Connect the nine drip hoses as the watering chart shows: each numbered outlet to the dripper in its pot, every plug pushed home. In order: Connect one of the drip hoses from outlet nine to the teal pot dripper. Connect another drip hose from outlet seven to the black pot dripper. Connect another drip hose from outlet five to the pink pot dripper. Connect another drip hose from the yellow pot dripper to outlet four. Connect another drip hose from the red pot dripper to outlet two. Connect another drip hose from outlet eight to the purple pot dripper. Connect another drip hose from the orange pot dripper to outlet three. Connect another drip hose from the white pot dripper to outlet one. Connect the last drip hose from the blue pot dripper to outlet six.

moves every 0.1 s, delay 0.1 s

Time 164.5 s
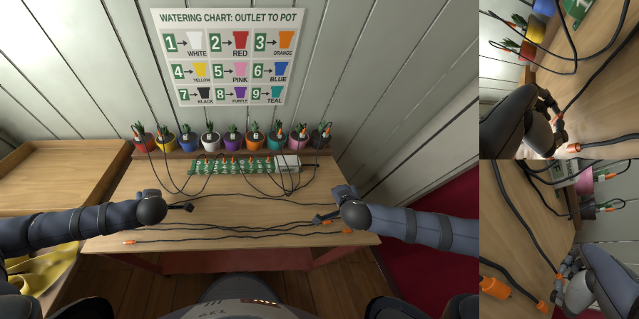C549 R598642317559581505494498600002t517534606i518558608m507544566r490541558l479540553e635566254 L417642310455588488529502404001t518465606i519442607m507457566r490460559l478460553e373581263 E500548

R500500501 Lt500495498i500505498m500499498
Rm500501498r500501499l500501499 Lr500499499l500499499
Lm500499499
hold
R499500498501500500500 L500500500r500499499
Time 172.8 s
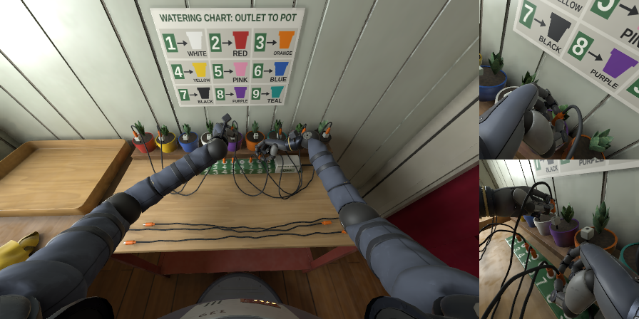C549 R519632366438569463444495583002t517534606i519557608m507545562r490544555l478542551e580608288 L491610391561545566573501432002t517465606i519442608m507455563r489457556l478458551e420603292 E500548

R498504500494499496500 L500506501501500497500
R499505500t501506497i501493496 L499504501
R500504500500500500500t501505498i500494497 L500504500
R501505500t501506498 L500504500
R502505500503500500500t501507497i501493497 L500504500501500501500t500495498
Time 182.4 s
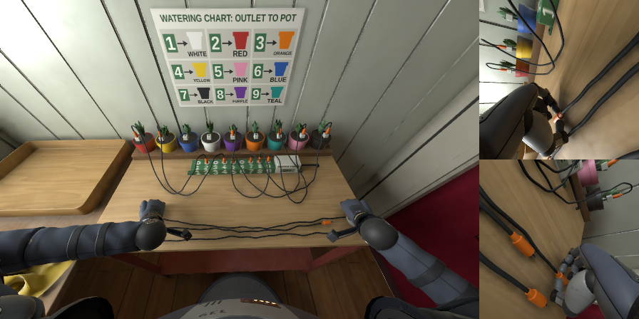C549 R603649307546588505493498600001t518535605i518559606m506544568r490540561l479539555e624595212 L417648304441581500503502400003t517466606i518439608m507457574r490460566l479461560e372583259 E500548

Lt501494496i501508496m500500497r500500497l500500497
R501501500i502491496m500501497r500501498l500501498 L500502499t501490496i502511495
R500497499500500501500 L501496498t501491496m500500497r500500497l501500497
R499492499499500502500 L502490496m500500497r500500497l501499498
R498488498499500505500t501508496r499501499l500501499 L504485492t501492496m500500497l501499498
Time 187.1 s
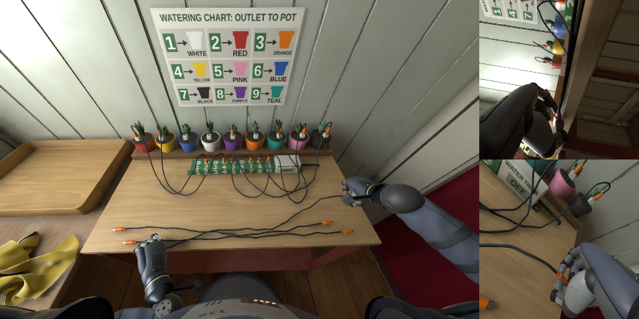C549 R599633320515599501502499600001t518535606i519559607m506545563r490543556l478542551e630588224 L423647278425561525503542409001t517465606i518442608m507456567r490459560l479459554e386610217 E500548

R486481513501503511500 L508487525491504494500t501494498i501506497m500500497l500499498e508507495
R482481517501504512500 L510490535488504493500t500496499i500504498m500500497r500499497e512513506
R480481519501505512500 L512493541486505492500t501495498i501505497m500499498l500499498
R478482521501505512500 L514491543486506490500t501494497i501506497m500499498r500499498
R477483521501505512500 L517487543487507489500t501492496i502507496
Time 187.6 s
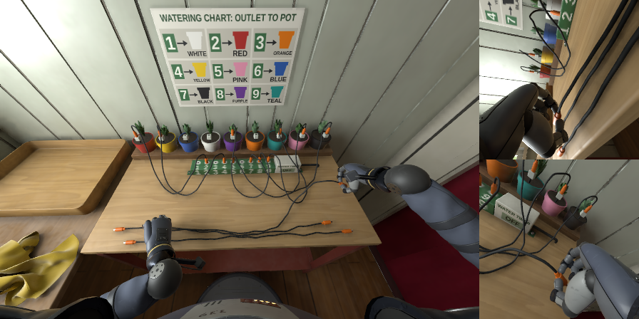C549 R589623328494600503509498600001t518535606i519559607m506545563r490543556l478542551e630589233 L428642293434573517501523403001t518465606i518442608m506456564r490458557l478458552e391615219 E500548

R476483521502505512500 L521480540489507489500t501491496i502508496
R476485522502506512500 L523474537492507488500t501491496i502509495e519511546
R476486522502506512500 L524469532494508488500t501492497e519506546
R475487522503506512500 L525466528495508489500t501493497i500508496e521504544
R474488522504506512500 L526466525497508489500t501495498i500506497l500500499e525502544
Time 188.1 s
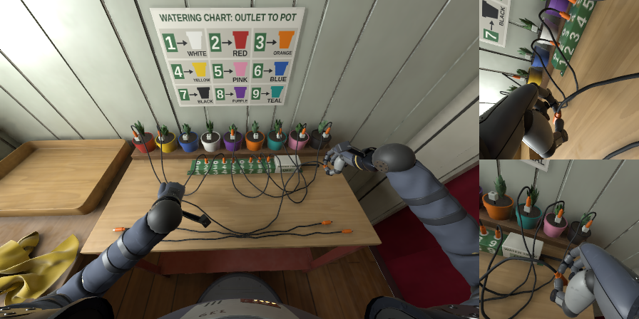C549 R575614340472596507520499598001t518535606i519559607m506545563r490543556l478542551e623598248 L440630314453588509490505401001t518464605i520442608m506455563r490457556l478458551e401622243 E500548

R475489523504505511500 L527467525497508488500t501496499i500505498r500500499e521496545
R475490523503505511500 L529471527497508488500t501496498e522493543
R474491523504506512500 L532475530496508487500i501505497e526493538
R474493523504506512500 L534484531495509486500
R474494523504506511500 L535491532495510486500t501495498
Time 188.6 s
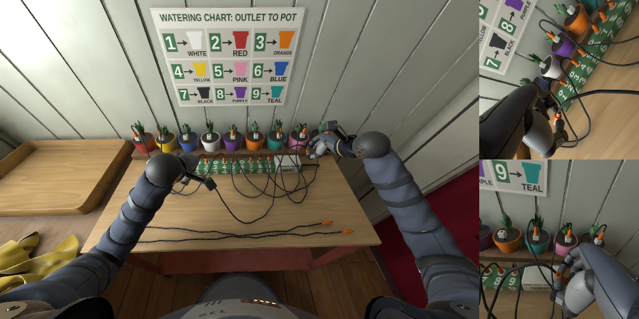C549 R560608353453587516531499595001t518535606i519559607m506545563r490543556l478542551e611607260 L457614330476597508476502403002t518465606i518442608m506455563r490457555l478458550e414620268 E500548

R474496523505506511500 L532496534495510486500t501493497i501506497
R474496523506507511500 L527499538494510485500t501492496i501507496
R474498523505507511500i501495497 L518501543494510485500t501491496i501508496
R473499523505506511500t501503499 L509502545494509486500t501490495i502509495e500483522
R473500523506506511500 L501507539493506485500i502510494e495485517
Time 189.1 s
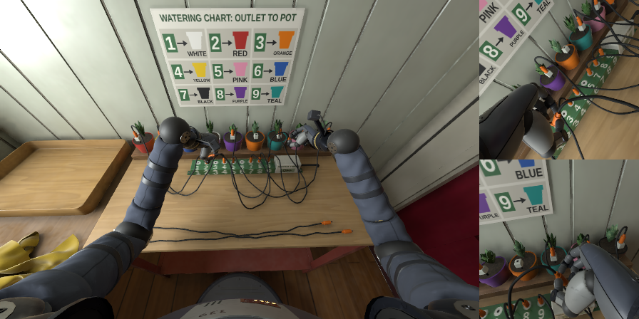C549 R546605365439574528541498591001t518535606i519559607m506545563r490543556l478542551e596614269 L473611348500600500459500409001t518465606i518442608m506455563r490457555l478458550e427616281 E500548

R473501523506506511500t501505499i501494497 L496513531493504484500t501490495e499493508
R474502522506506510500t500506498i501493496 L495521519493502484500
R475503522506506509500t500507497 L494526508492501484500
R476504520506506509500t501508496i502491495 L495527503491500484500t501492497i501509496
R478505518506506508500t501510495 L495524502491499484500t501493497i501508496e497505492
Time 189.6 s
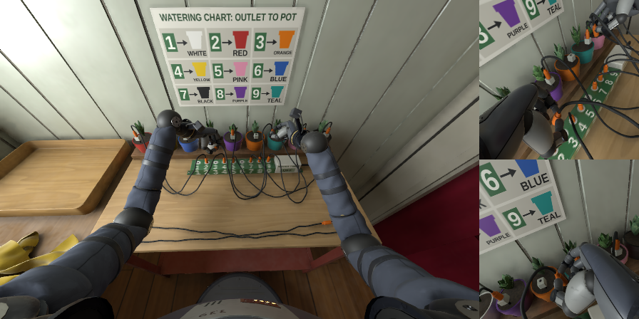C549 R529605380429556544552499586001t517535606i518558607m506545563r490543556l478542551e579620273 L474619364531593482450501414001t518464605i518442608m506455563r490457555l478458550e426612285 E500548

R481507516505505506500t501511495i501490495e481502503 L495521502492499485500t502492496i502509495e492502494
R483507514504504505500e491499505 L495518502493500486500t501493497i501508496e495502497
R486506512503503505500t502509496i501491496e495498505 L497514501494500488500
R488507510503503504500t501505497i501494497e496498505 L498512501494500490500t500496499i501505498
R491507507502503503500t501504498i501495498e497499503 L498510501495500491500
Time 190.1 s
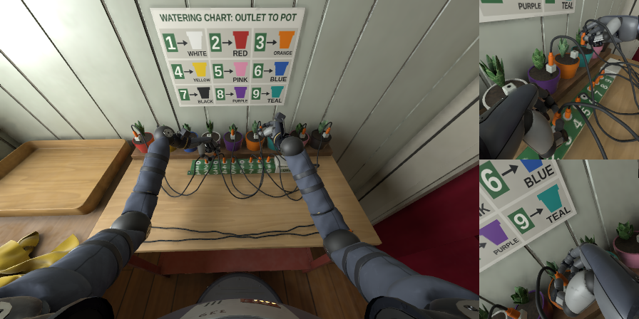C549 R519608389427543554559499581001t517536606i518559608m506545563r490543556l478542551e570621276 L473629364556577470450502413001t518465606i518442608m506455563r490457555l478458550e425614283 E500548

R493505505501502502500e496499502 L499508501496500493500t500495498
R496502503t501505498e497499502
R499501501
L500500500500500500500i501506497
Lt501493497i501507496
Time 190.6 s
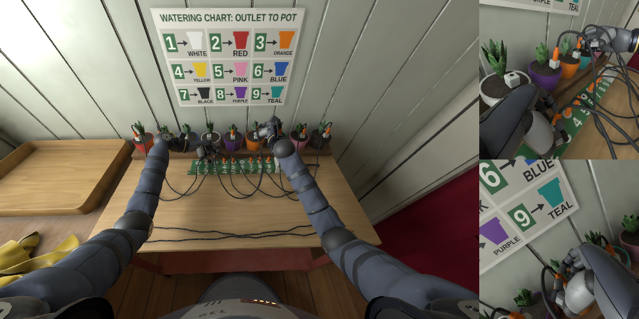C549 R516610391428539557561499579001t517535606i518559608m506545563r490543556l478542551e568621277 L473632365563570466451502413002t517465606i518442608m506455563r490457555l478458550e427614283 E500548

L500501500t501492496i501508495
Lt501490496i502510495
R500502501497500501500e504497504 L501503499497500501500t501489495i502510494
R500504501494500502500e507494506 L502504499495500503500i502511494
R500504501e507495505 L502504500496501502500
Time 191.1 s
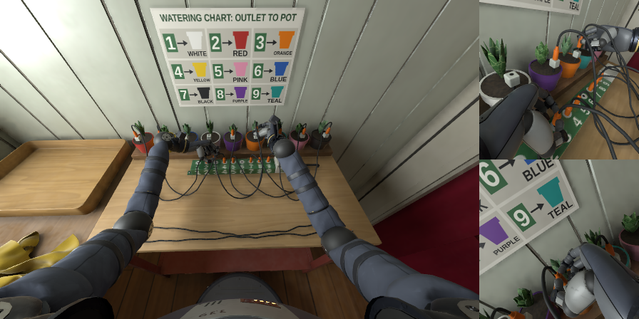C549 R515610391428539556561499579001t517535606i518558608m506545563r490543556l478542551e569620277 L473632364563570465451501413001t517465606i518443608m506455563r490457555l478458550e426614283 E500548

R501504501e507497502 L501504500
R501504500e505499500 L501505500500500500500
R500505500 L500504500
R500505500501500499500t501506498i501494497 L500504501502500501500
R500505500502500498500t501507497i501493496 L499504501504500501500
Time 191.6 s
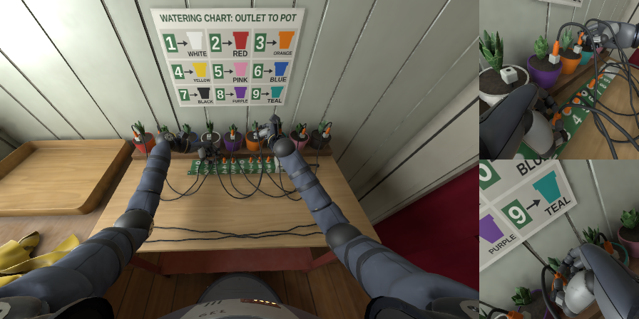C549 R516612392427541555561504579001t517535606i518559608m506545563r490543556l478542551e572619279 L473634364561570462451496413001t517465606i518443608m506455563r490457555l478458550e427613285 E500548

Rt501508496i502492495 L499503501503500501500
R500504501t501509496i502491495
Rt501511495i502490495
Ri501489494
Rt501513493i502488493 L499504500501500499500t502487493i503513492
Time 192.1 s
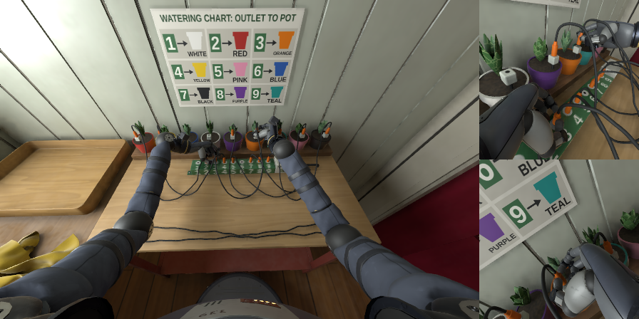C549 R516612392428541556561501579001t518535606i519558608m506545563r490543556l478542551e571619278 L473635365560572466451499413001t517465606i518443608m506455563r490457555l478458550e426614284 E500548

R500504501500500499500t501517490i503484490 L498505500504500497500t502483491i503516490l501500501
R500504501501500497500 L498505501507500496500i504517489
R500503502501500496500t501518490 L499507501506500496500t502483491
R500505501500500497500i503483489 L499509501505500497500e496503495
R500505501500500497500t502518489 L499511501504500497500e493502495
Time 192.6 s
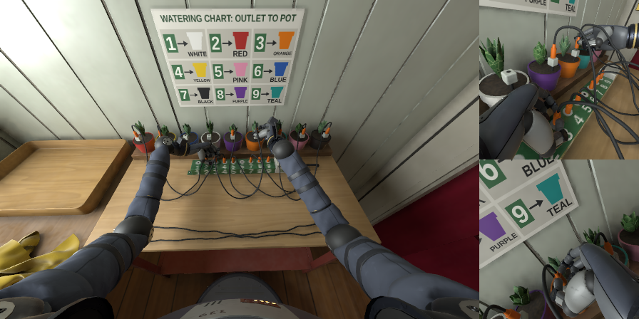C549 R516612392429542556561497579001t518536606i518558608m506545563r490543556l478542551e571619279 L473635365564572472451509413000t518464605i518443608m506455563r490457556l478458551e427616281 E500548

R500506501501500497500 L498513501504500497500e495503495
R500507501501500497500 L498514501503500498500
R500509501501500498500 L499514501503500498500
R500509502501500498500 L499512501
R500510502
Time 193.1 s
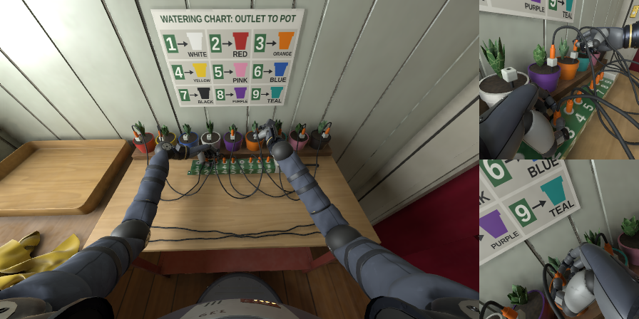C549 R516613392431543558561492579001t519536606i518558608m506545563r490543556l478542551e571620278 L473637366567571478451519415000t520464605i518443608m506455563r490457556l478458551e425618279 E500548

R500511502500500498500
R500512502501500498500
R500513502501500498500
R500514502500501498500
hold
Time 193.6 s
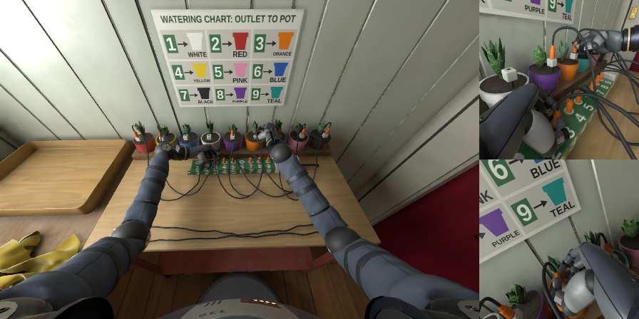C549 R516614392432543559560488579001t520536606i518558608m506545563r490543556l478542551e571621277 L473638366567571479452520415000t521463605i518443608m506455563r490457556l478458551e425618279 E500548

hold
R500505501499500500500i504484490 L499506501
R500502500500500500500t499512493i502489493m500500502r500499502l500499501 L499502500500500500500t499489495i503511493m500501503r500501502l500501501
R500501500t498502499i501498497m500499507r500499504l501498505 L499501501t498499499i501501498m500501506r500502506l501501503
R500501500t497494501i499506500m500499507r500497507l501499506 Lt497506503i498494500m500502508r500501506l501502507
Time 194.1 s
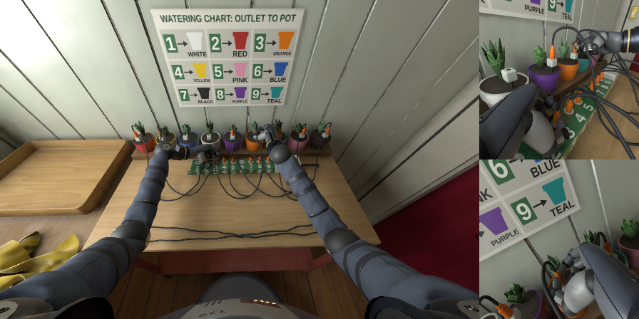C549 R516614391432543560561487578001t520536606i518558608m506545563r490542556l478542551e570621276 L473637365566572479451520415000t521463605i521443608m506455563r490457556l478458551e425618278 E500548

Rt497493501i499507500r500498507l501498507 Lt497508503i494491500m500501508r500501507l501502506
R502501500t498492502i499506501m500500502r500499505 L499500501t497508503i496493500m500500506r500501505
R506498496t500497499i500502500m500500502r500500502 L499493500t498505500i498497500l500500502
R512495490498499499500t500500499m500500504r500500502l500500501 L497483500500500500500t498503499i499500500
R519490486495496497500i500499500e534490500 L493471499501499502500r500500501l500500501
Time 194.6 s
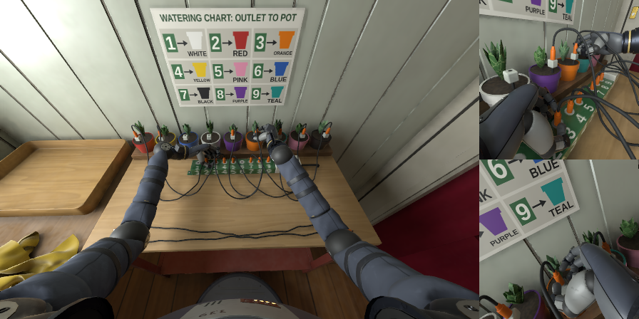C549 R517614391433543560561487578011t517528608i517565608m506544570r490540565l479539559e572621275 L473637365567572479452520415011t517472608i518435608m506457574r490460565l479461558e424618278 E500548

R523486483492493495500r500501501 L490461498502498505500t500500499
R522486479490492492500 L490457494501496509500t501498500
R520489475488492489500 L488457489500493513500
R519492471488491488500 L482467481501491515500t501498500
R520494469488492487500 L476478473502491516500
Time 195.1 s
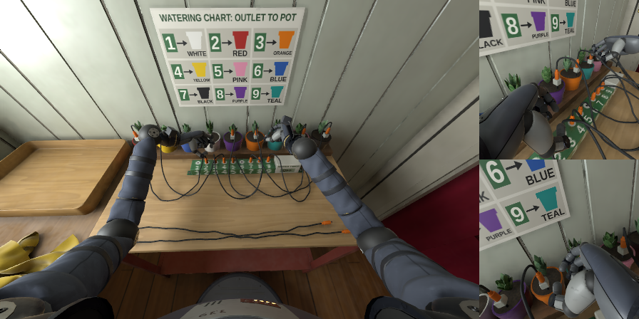C549 R528609379433560545551493586010t517529606i517565608m506543574r490541566l479539560e592613275 L467616362557581484455515412011t517472607i517435608m506457574r490460566l478461559e416614278 E500548

R520497467488492486500 L470487468502491516500
R519498466489492486500e530477496 L466493465502491515500
R519499466490492486500 L463498464502492514500
R520499466490492486500 L463500464502492514500
R519501466490492486500 L463502464502492515500e474498466
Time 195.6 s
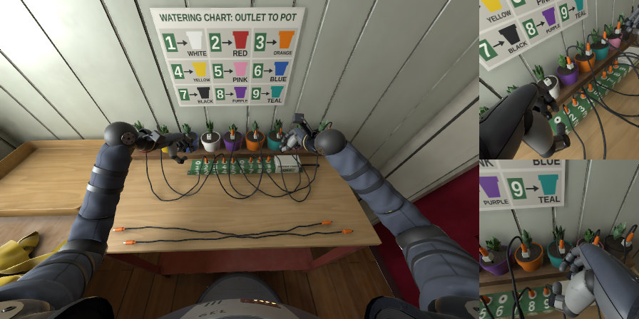C549 R540608360447582522537499593010t517529606i517565608m506543574r490541566l479539560e609601273 L449609345533594497469508405010t517471607i517435608m506457574r490460566l478461559e400614266 E500548

R519503466491492485500 L463505464501493515500
R519505466492492485500 L464508464501493514500
R519507466492492485500 L464510465501493514500
R519508466492492485500 L464512465500493515500
R519509467493492485500 L464514465499493515500
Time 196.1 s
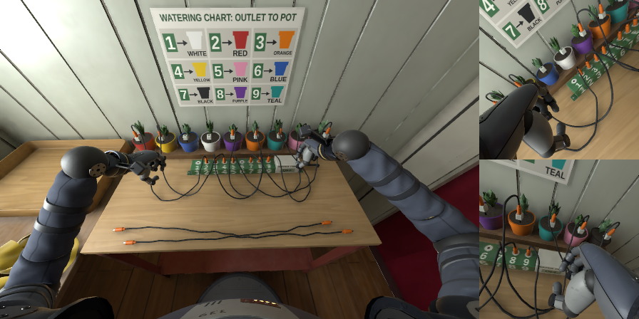C549 R552611341470596502524506597010t517529606i517565608m506543574r490541566l479539560e619592268 L429612325506600504482505402010t517471607i517435608m506457574r490460566l478461559e387611244 E500548

R518511467493491484500 L464516466499493514500e492494452
R518513467494491484500 L465518467498493514500
R518514467494492485500 L466521468495493514500
R518516467494491485500 L467523469492494514500
R518517468495491485500 L469526471493495513500
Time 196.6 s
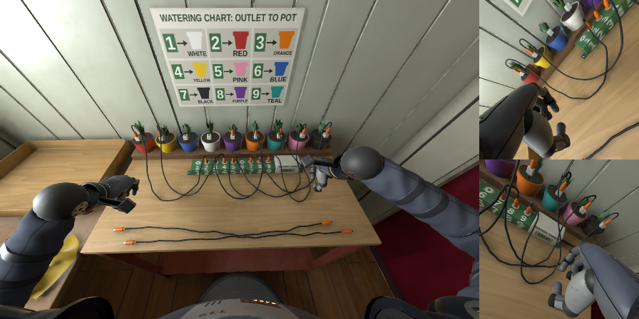C549 R562616324498599489512511599010t517529606i517565608m506543574r490541566l479539560e627585260 L411620308482598501494500400010t517471607i517435608m506457574r490460566l478461559e383607219 E500548

R518519469496491485500 L472528474496495511500
R516522470495491485500 L481525481502497508500
R515524472495492487500 L490520489506498505500
R511524479498494490500 L496511495504499502500
R507522488500496494500 L499504498
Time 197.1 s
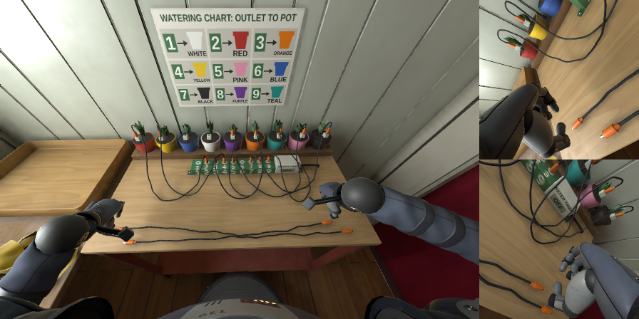C549 R574628304530594482498519598010t517529606i517565608m506543574r490541566l479539560e632580251 L396634295463593496504497400010t517471607i517435608m506457574r490460566l478461559e389605199 E500548

R503513495
R501504499500500499500
hold
hold
hold
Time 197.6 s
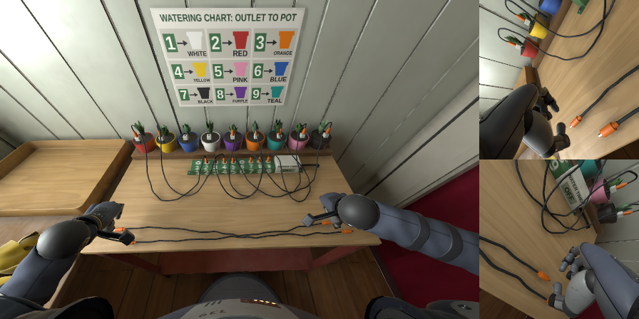C549 R577634301537592483496519598010t517529606i517565608m506543574r490541566l479539560e632580248 L396635294463593497504498400010t517471607i517435608m506457574r490460566l478461559e390605197 E500548

hold
R499500500
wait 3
R501506501502497498500 L498505500501500505500
R502513501504494495500 L497510500501499509500
R502516500507493494500 L497514499501499510500
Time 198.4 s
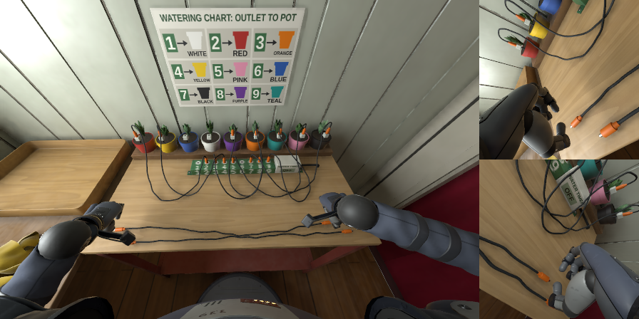C549 R577636301538591485495518598010t517529606i517565608m506543574r490541566l479539560e632581248 L395635294460592497504499400010t517471607i517435608m506457574r490460566l478461559e390606197 E500548

R502515500510493495500 L496515499501499511500
R502513499511495497500 L497517499501499510500
R502511498510497499500 L498517500501499508500
R501513498507498499500 L498516500501499506500
R501515499504498499500 L499514500
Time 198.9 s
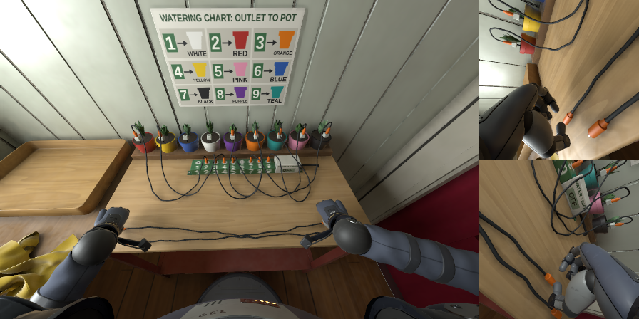C549 R578643302545589505485502599010t517529606i517565608m506543574r490541566l479539560e632582243 L393644294444583497506501400010t517471607i517435608m506457574r490460566l478461559e395610195 E500548

R500513500 L500511500500500501500
R500510500501500500500 L500508499
L500504500
hold
hold
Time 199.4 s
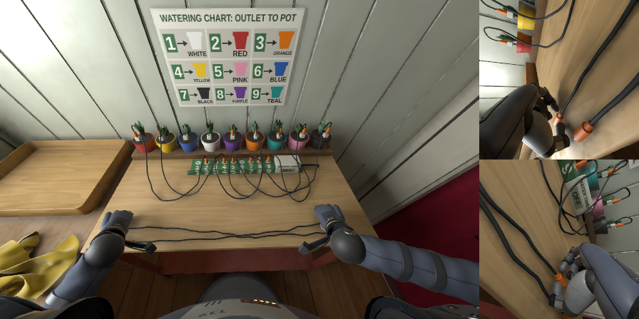C549 R578649302546588510484498599009t517529606i518565608m506543574r490541566l479539560e632584242 L392648294441581498507502400010t517471606i517435608m506457574r490460566l478461559e398611194 E500548

Rt501503500i501496500 Lt501497500i501504500
Rt501504500i501495500 L500503499t501496500i501505500
hold
Rt500503500i500495500 Lt500497500i500505500
Li500505500
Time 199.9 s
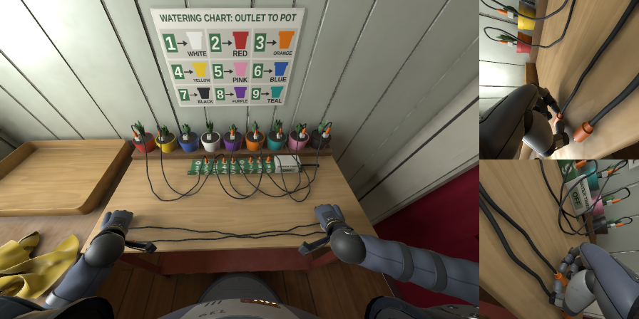C549 R578649302546588510484498599004t517532606i518561607m506543574r490541566l479539560e632584242 L392648294441581498507502400005t517468606i518439607m506457574r490460566l478461559e398611194 E500548

Rt500502500i500496500
Rt501499500i500499500 Lt500501501i500502501
R500502499t501504498i501495498m500500498r500500498l500500498 L499503499t501498499i501503499m500500499r500500499
Rt502509496i502491496m500500497r500500497 Lt501494497i501506497m500500497r500500497l501500497
Rt502510495i502490495m500500497r500500497l501500497 Lt502491495i502509495
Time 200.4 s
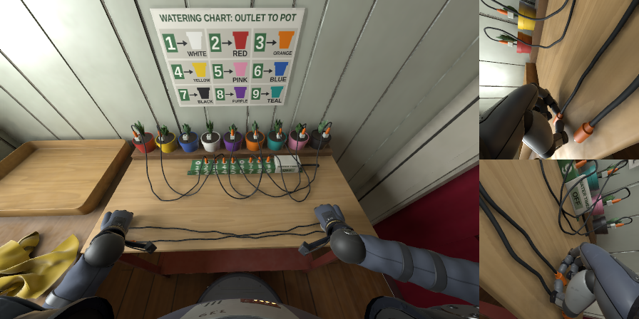C549 R578649302546588510484498599001t517534605i519558607m506543573r490541565l479539559e632584242 L392648294441581498507502400002t517466606i518441607m506457574r490460566l478461559e398611194 E500548

R500501499m500500497r500500497 L500502499m500500497r500500497
R499497500499500501500t501510495i501490495m500500497r500500497l501501497 L500497500499500499500t502490496i502510496m500500497r500500497l501500497
R499491502499500503500m500500497r500500497 L501492501499500498500m500500497
R499487505499500505500t501508496i502491496m500500497r500500497l500500498 L501488505500500495500t501492496i501509496m500500497r500500497
R498487507499500507500t500505498i501494498m500500497r500500497l500500498 L501487507501500493500t500495497i500505497m500500497r500500497l500500498
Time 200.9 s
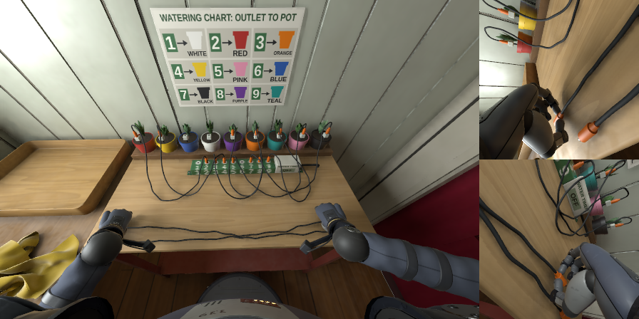C549 R578646302543590509484498599001t518535606i518558607m506544568r490541560l479540555e632582242 L393646294444583497507501400001t518466606i519442608m506457569r490460561l479461555e397611195 E500548

R498490507499500507500t500504498i501495498m500500497l500500498 L501490507501500493500t500496498i500504498m500500497l500500498
R499493507499499507500m500500497r500501498l500501498 L501493507500500493500m500500497r500499497l500499498
R499496504m500501498 L501496504500500495500m500500497
Rr499501498l500501499 Lm500499498l500499499
hold
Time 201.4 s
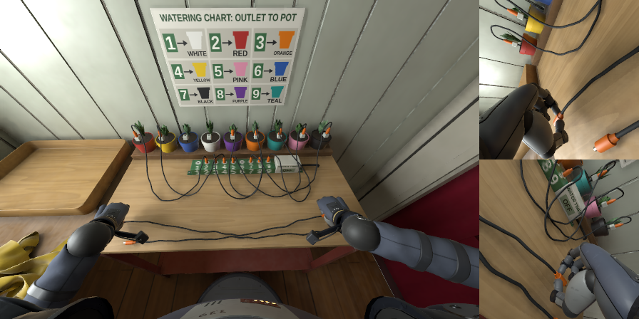C549 R577642305534594507483498599001t518534606i519557608m506544563r490541557l479541552e635576242 L394642297453588498507502400002t518466606i519442608m507456564r490459557l479460552e394610198 E500548

Lm500499499r500499499l500499499
Rm500501499r500502499l500501499
hold
R499496506500501501500 L502493503500501497500r499498499l500499500
R497488517500501502500 L506480507500502493500e487494511
R493480527499502504500 L512471515500504489500e482495523
R487474533499504507500e493509523 L520469523500507487500e482498534
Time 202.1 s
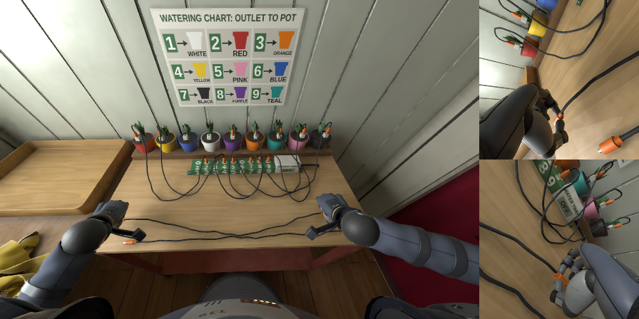C549 R576640309532594507484498599002t518534606i519557608m506545562r490543556l478542551e634577243 L395638299458591499505502400002t518466606i519442608m506455563r490457556l478458551e391609201 E500548

R481472533499506511500 L526469529500509487500
R477473529499507514500 L528471532499509488500
R475476523499508515500 L529474533498509489500t501494497i501506497
R474478519500509515500 L530475533498509489500t501493496i501507496
R474481516501509516500 L531478534498510489500t501492496i501508496
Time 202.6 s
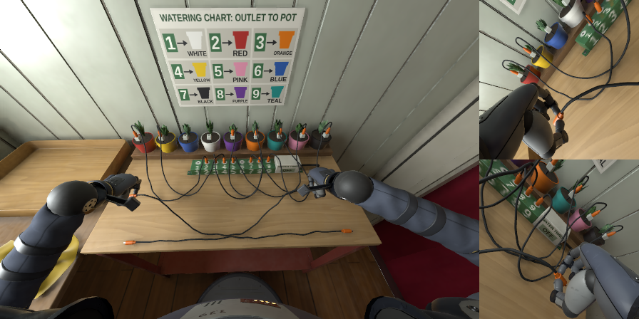C549 R564626325512599502496498600002t518534606i519557608m506545562r490543556l478542551e629584256 L410622315480598503490501401002t518466606i519442608m506455563r490457556l478458551e383608225 E500548

R475483514501508516500 L532481535498510489500t501491495i502509495
R475485512501508515500 L533483536498510488500t501490495
R474487512502508515500 L534486537498511488500
R474489512503508516500 L534491538497511488500t501489494i502511494e524504546
R474491512503508516500 L535495539496511488500e528503545
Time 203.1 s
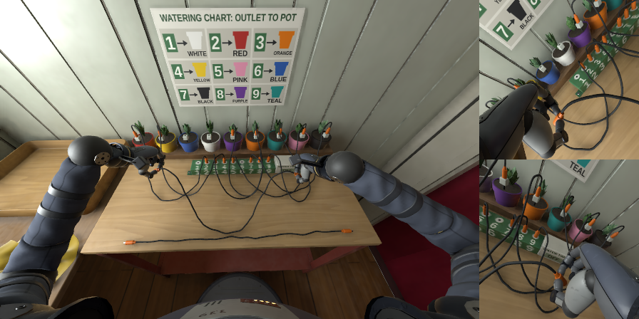C549 R548616332483598504513498599002t517534606i519557608m506545562r490543556l478542551e621592265 L428612335501600500471500404002t518466606i519442608m506455563r490457556l478458551e387607255 E500548

R474492512503509515500 L536498539495511488500e529500542
R474493513504509515500 L535501539495510488500e531498539
R474494512505508515500 L532506537494509487500
R474495512505508515500 L528511533493509486500
R474496512506508515500 L520517525492506485500
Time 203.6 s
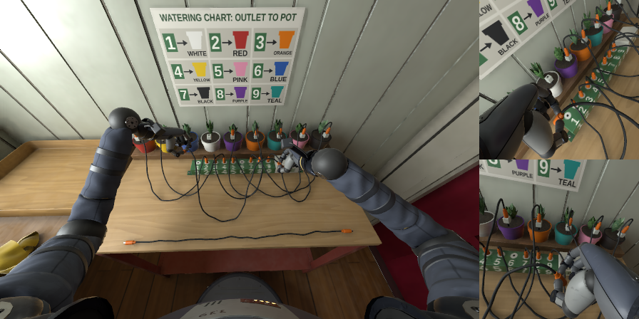C549 R533612340456588515529498596002t517534606i519557608m506545562r490543556l478542551e611601270 L448611355522596486452499412002t517466606i520443608m506455563r490457556l478458551e402606278 E500548

R473496512506508515500 L510524515491503485500
R473497511506509514500e476519501 L502527508491501485500
R473497511507509514500e475519500 L498526504491500484500
R474498512508508514500 L496523502490499485500
R474499512508508513500t501505498 L496520502490499486500
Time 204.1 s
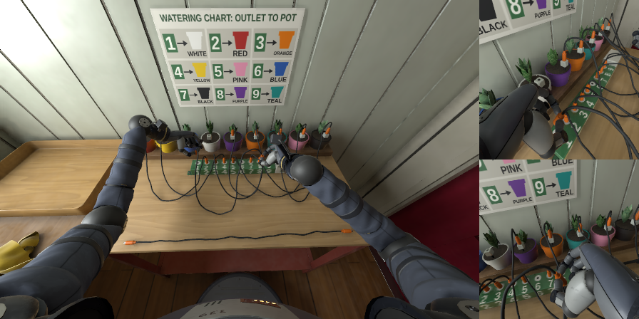C549 R519609346439573531544498590002t517534606i519557608m506545562r490543556l478542551e598612270 L454621363545584470446499416002t517466606i520443608m506455563r490457556l478458551e412607284 E500548

R474500512508509513500 L497517502492500487500
R475500511509509513500t501506498i501494497 L498514502493500489500
R478500509508507511500t501507497i501493496 L497511502494499491500
R483500508506505508500t502508496i502492495 L498508501495499493500t502490496i500509495
R489500505504504505500t501505498i501495497e485506498 L499505500497500496500t502494498i500506497
